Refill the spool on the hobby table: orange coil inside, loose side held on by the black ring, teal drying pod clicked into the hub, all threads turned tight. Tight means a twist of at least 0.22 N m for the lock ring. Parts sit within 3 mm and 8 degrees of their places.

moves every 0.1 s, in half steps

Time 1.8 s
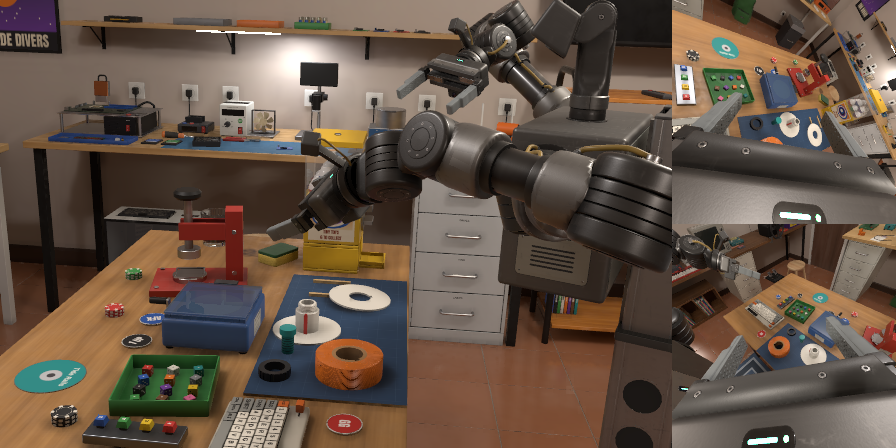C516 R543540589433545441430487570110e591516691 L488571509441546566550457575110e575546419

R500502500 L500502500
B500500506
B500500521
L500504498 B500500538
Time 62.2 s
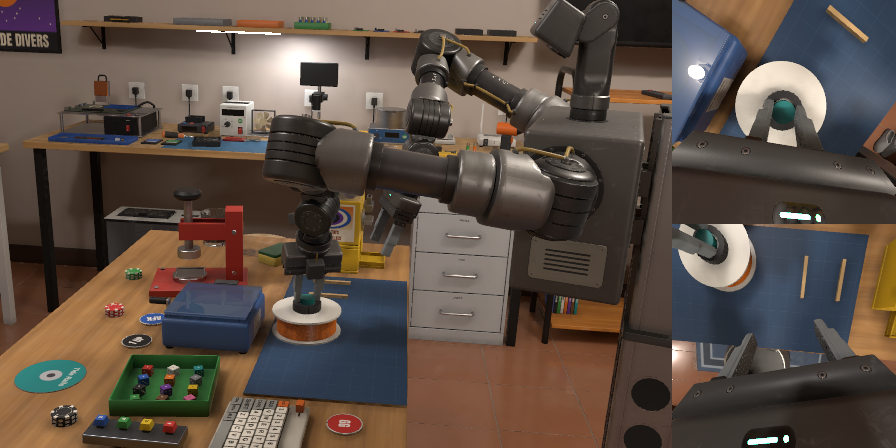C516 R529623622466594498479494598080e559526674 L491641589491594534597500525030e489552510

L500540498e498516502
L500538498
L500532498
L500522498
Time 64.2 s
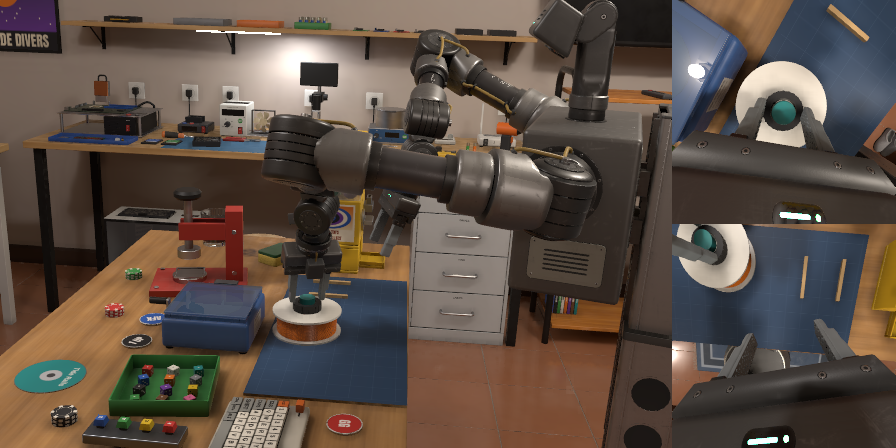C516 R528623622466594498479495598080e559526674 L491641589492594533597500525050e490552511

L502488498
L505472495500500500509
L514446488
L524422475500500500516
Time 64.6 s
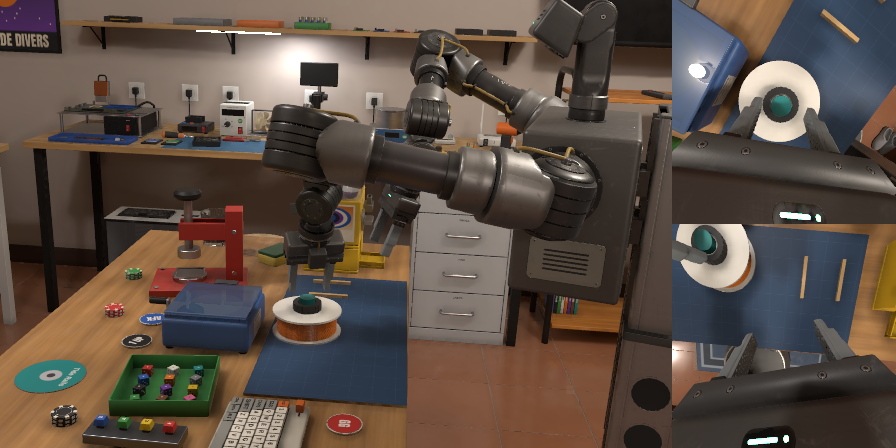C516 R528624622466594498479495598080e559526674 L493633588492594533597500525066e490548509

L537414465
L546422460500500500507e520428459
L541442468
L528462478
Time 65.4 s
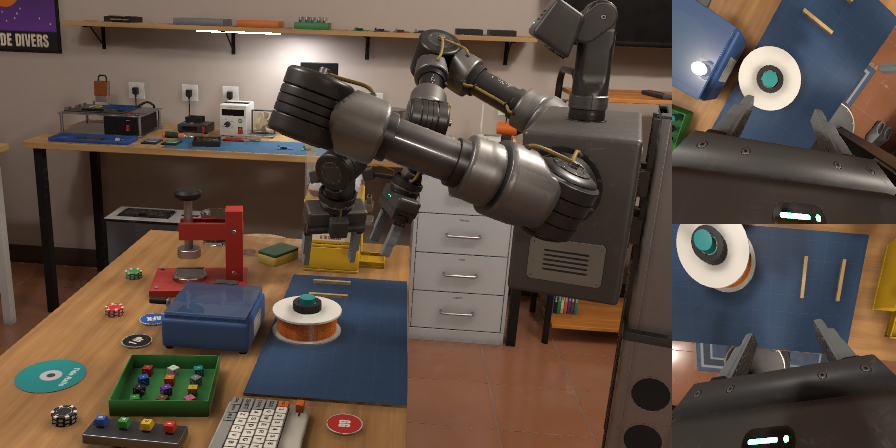C516 R528623622466594498479495598080e559526674 L501617580492594533597500525080e494534500

hold
hold
hold
hold
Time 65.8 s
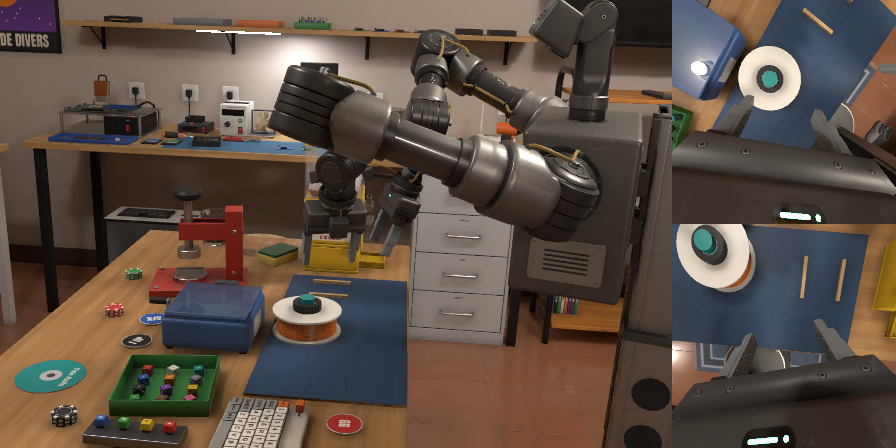C516 R529623622466594498479495598080e559526674 L501617580492594533597500525080e494534500

hold
hold
hold
hold
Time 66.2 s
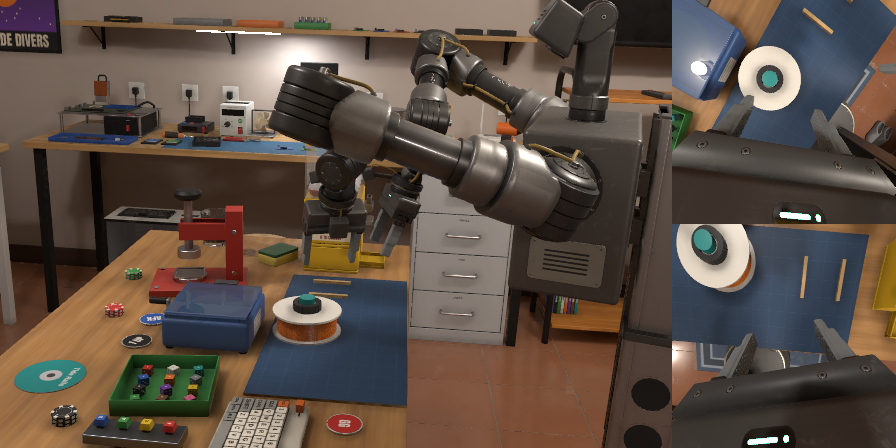C516 R529623622466594498479495598080e559526674 L501617580492594533597500525080e494534500

hold
hold
hold
hold
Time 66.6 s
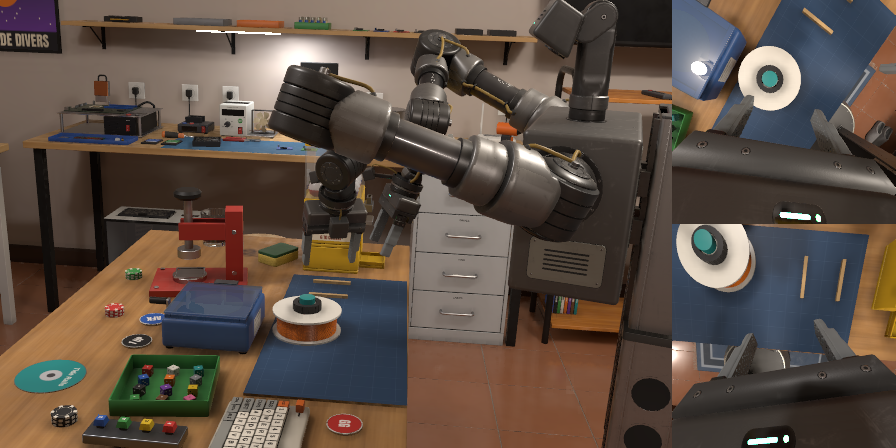C516 R529623622466594498479495598080e559526674 L501617580492594533597500525080e494534500

done
